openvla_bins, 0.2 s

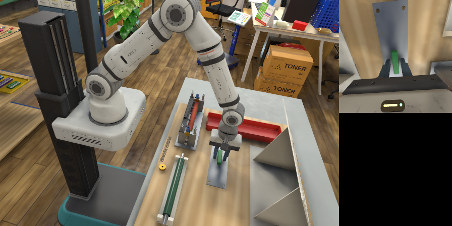R 203 175 928, -7 77 63, -97 -20 15, 29. Base. Camera 733, 7 -77 -63

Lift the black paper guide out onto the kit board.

129 122 123 128 128 128 66 128 128 128
